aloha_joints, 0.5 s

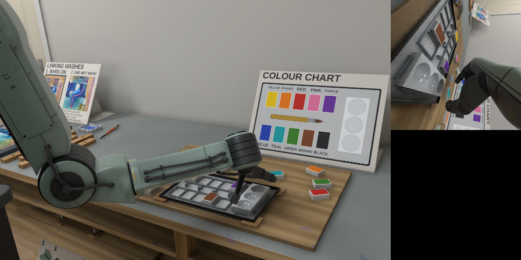R joints 64 8 86 58 -70 -137, 484 -415 890, 59 -53 -61, 68 73 2, 36, tips 19 18 148, 20 94 150, 8 52 90, -13 49 79. Torso joints 738. Camera -428 -471 1348, 91 23 -33, 21 -97 -8
[1.111, 0.140, 1.509, 1.004, -1.225, -2.396, 0.31, 0.019, 0.018, 0.148, 0.020, 0.094, 0.150, 0.008, 0.052, 0.090, -0.013, 0.049, 0.079, 0.738]

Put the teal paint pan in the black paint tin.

[0.900, 0.127, 1.516, 0.733, -0.776, -1.993, 0.31, 0.020, 0.017, 0.148, 0.020, 0.093, 0.150, 0.008, 0.052, 0.089, -0.014, 0.049, 0.079, 0.738]
